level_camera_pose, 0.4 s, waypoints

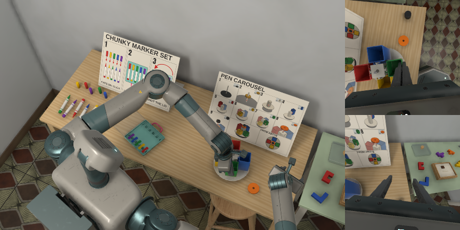R 447 1640 744, 41 78 48, 76 0 -65, 74. L 193 1677 778, 23 97 -4, -18 0 -98, 2. Base. Camera 1775, -3 84 54, 100 4 0
R612910436541578548576500435074 L548919444523597496482500402002 B500500500

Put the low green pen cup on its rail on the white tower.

L548926444523597496482500402000
